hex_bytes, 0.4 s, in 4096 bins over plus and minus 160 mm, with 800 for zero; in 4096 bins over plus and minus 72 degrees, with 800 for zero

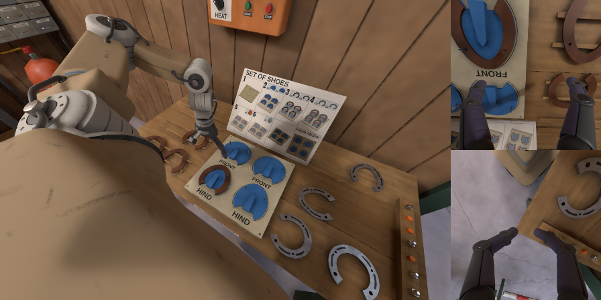R 424 499 -125, 0 100 0, 11 0 99, 27, tips 0 -22 146, 0 21 146. L -70 519 426, 1 100 0, -88 1 48, 126, tips 0 79 144, 0 -78 145. Base. Head 49 51. Camera 597, 0 78 63, 100 0 0

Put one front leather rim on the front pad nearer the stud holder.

800800800800800800C9D800800800800800800592C72814804808829000800800800800800800800800800800800
